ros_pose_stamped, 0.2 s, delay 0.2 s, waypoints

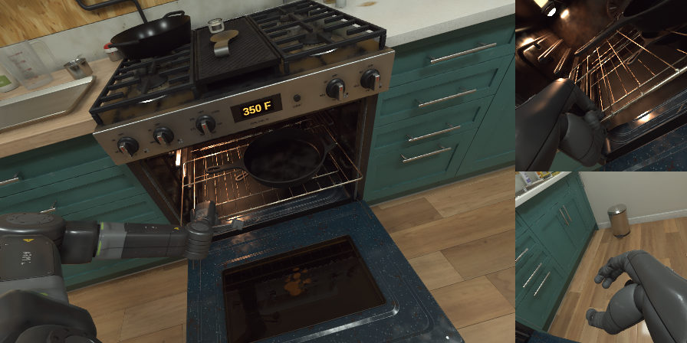R 515 -234 494, 56 58 -59, 71 -71 -2, 39, tips 14 20 124, 23 74 125, 7 74 125, -10 40 66, -21 39 60. L 449 558 186, 23 26 -94, -63 -70 -34, 0, tips 21 -44 80, 18 -48 125, 6 -44 74, -10 -40 66, -22 -39 60. Base. Head 38 29. Camera 221 58 824, 50 54 -67, 59 -78 -19
right_pose: {position: {x: 0.5147, y: -0.2339, z: 0.4935}, orientation: {x: -0.826, y: -0.336, z: -0.414, w: 0.182}}
right_gripper: {position: 0.0391}
right_thumb: {thumb_x: 0.0145, thumb_y: 0.0195, thumb_z: 0.1242}
right_index: {index_x: 0.0232, index_y: 0.0736, index_z: 0.1252}
right_middle: {middle_x: 0.0066, middle_y: 0.0737, middle_z: 0.1249}
right_ring: {ring_x: -0.0098, ring_y: 0.0402, ring_z: 0.0660}
right_little: {little_x: -0.0211, little_y: 0.0388, little_z: 0.0599}
left_pose: {position: {x: 0.4490, y: 0.5580, z: 0.1860}, orientation: {x: -0.920, y: 0.350, z: -0.060, w: 0.164}}
left_gripper: {position: 0.0000}
left_thumb: {thumb_x: 0.0212, thumb_y: -0.0443, thumb_z: 0.0802}
left_index: {index_x: 0.0181, index_y: -0.0477, index_z: 0.1246}
left_middle: {middle_x: 0.0059, middle_y: -0.0438, middle_z: 0.0744}
left_ring: {ring_x: -0.0102, ring_y: -0.0400, ring_z: 0.0660}
left_little: {little_x: -0.0221, little_y: -0.0388, little_z: 0.0596}
base: {forward: 0.0000, left: 0.0000, turn_left: 0.000}
head: {pan: 0.670, tilt: 0.508}

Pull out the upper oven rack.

right_pose: {position: {x: 0.5148, y: -0.2342, z: 0.4935}, orientation: {x: -0.826, y: -0.336, z: -0.414, w: 0.182}}
right_gripper: {position: 0.0384}
right_thumb: {thumb_x: 0.0145, thumb_y: 0.0196, thumb_z: 0.1242}
right_index: {index_x: 0.0232, index_y: 0.0737, index_z: 0.1252}
right_middle: {middle_x: 0.0066, middle_y: 0.0739, middle_z: 0.1250}
right_ring: {ring_x: -0.0098, ring_y: 0.0403, ring_z: 0.0656}
right_little: {little_x: -0.0209, little_y: 0.0387, little_z: 0.0600}
left_pose: {position: {x: 0.4410, y: 0.5520, z: 0.2060}, orientation: {x: -0.920, y: 0.352, z: -0.061, w: 0.162}}
left_index: {index_x: 0.0197, index_y: -0.0356, index_z: 0.1194}
left_middle: {middle_x: 0.0057, middle_y: -0.0431, middle_z: 0.0746}
left_ring: {ring_x: -0.0102, ring_y: -0.0404, ring_z: 0.0665}
left_little: {little_x: -0.0221, little_y: -0.0388, little_z: 0.0595}
base: {forward: -0.0003, left: -0.0001, turn_left: 0.000}
head: {pan: 0.667, tilt: 0.509}
